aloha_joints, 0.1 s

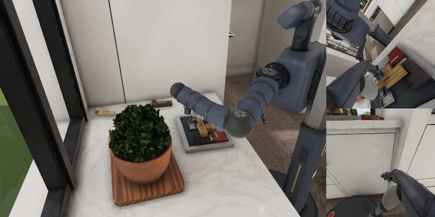R joints -31 21 -10 125 55 -63 -13, 236 -74 712, -33 49 -81, 83 56 -1, 96, tips 15 -12 123, 21 106 124, 4 106 125, -13 107 122, -28 104 102. L joints 97 107 -96 115 127 -98 -117, 262 421 959, 17 -12 -98, 57 82 0, 24, tips 15 -27 125, 24 -66 126, 6 -66 126, -10 -43 56, -22 -42 51. Torso joints 656. Base. Camera -361 1168 1649, 65 -54 -53, -67 -74 -6
[1.686, 1.875, -1.668, 2.014, 2.215, -1.713, -2.048, 0.25, 0.015, -0.027, 0.125, 0.024, -0.066, 0.126, 0.006, -0.066, 0.126, -0.010, -0.043, 0.056, -0.022, -0.042, 0.051, -0.539, 0.359, -0.177, 2.181, 0.956, -1.092, -0.220, 1.00, 0.015, -0.012, 0.123, 0.021, 0.106, 0.124, 0.004, 0.106, 0.125, -0.013, 0.107, 0.122, -0.028, 0.104, 0.102, 0.656, 0.000, 0.000, 0.000]

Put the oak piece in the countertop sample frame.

[1.681, 1.855, -1.668, 1.997, 2.214, -1.731, -2.051, 0.09, 0.016, -0.041, 0.122, 0.023, -0.060, 0.124, 0.006, -0.058, 0.123, -0.011, -0.042, 0.056, -0.022, -0.042, 0.051, -0.538, 0.359, -0.177, 2.181, 0.956, -1.092, -0.220, 1.00, 0.015, -0.012, 0.123, 0.021, 0.106, 0.124, 0.004, 0.106, 0.125, -0.013, 0.107, 0.122, -0.028, 0.104, 0.102, 0.656, 0.000, 0.000, 0.000]
